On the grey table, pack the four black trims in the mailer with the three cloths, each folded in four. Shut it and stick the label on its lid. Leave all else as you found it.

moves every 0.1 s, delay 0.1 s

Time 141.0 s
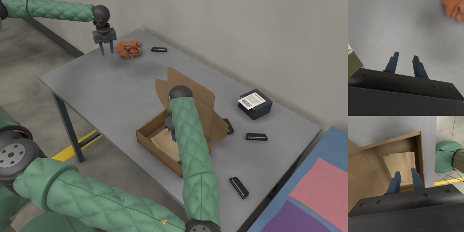C546 R506726440497600503430500429030e513671312 L414723588500600499593500535038e286663588

L487502543501504500500e497502500
L488503543501504500500e499503500
L489505544500504500500
L491507543500504500500
L492510542501504500500
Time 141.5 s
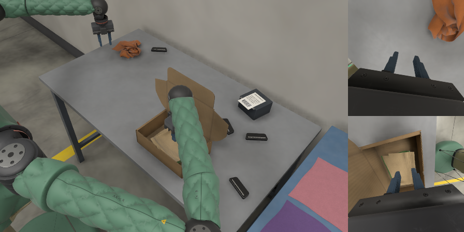C546 R506726440498600503430500429030e513671312 L407726612500600499596500527041e283665588

L494513541501504500500
L495515541501504499500e515508503
L496517541501504499500e518506503
L497517539501503500500
L497518540501503500500
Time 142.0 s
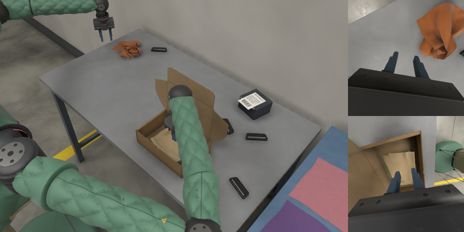C546 R505726440498600503430500429030e513671312 L405735635500600499598500520041e288669588

L498517538500503500500
L499514530500503500500
L500509521
L500503511501501499500
hold
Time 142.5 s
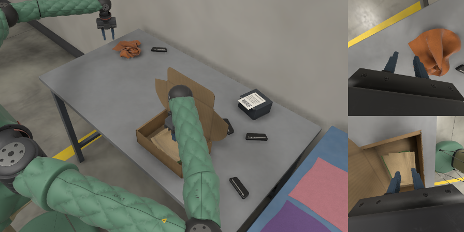C546 R506726440498600502430500429030e513671312 L404743652500600499599501516041e294672589

L499498499501500500500
hold
L500500499
L505503501
L510507503
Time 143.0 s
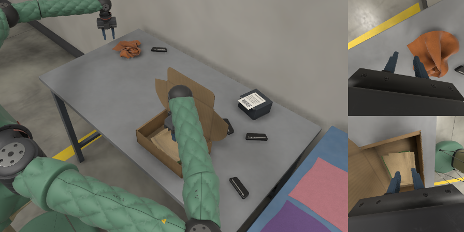C546 R506726440498600503430500429030e513671312 L405743653500600500599500515041e296673589

R499499499 L514514504e529507501
L515521505e530509500
L510526503
L504528501
L499523500501500500500
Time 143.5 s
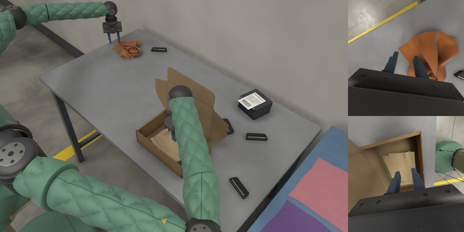C546 R506726440497600502430500429030e513671312 L411755655500600500599500515041e304678590

L498516499
L499507499
hold
hold
hold
